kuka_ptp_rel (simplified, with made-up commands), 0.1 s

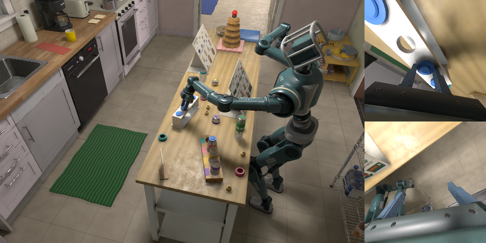R joints 103 -11 80 111 73 97 77, 304 -485 254, 0 0 -100, 0 -100 0, 110. L joints 86 33 -89 57 -109 82 76, 642 319 111, 20 22 -95, -76 65 0, 41. Torso joints 371. Base. Camera -170 1525 1297, 42 -61 -67, -83 -56 0

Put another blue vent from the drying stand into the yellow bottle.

L: PTP_REL {A1 0.18, A2 0.07, A3 0.06, A4 0.12, A5 0.05, A6 0.21, A7 -0.02}
L: GRIP(32.7)
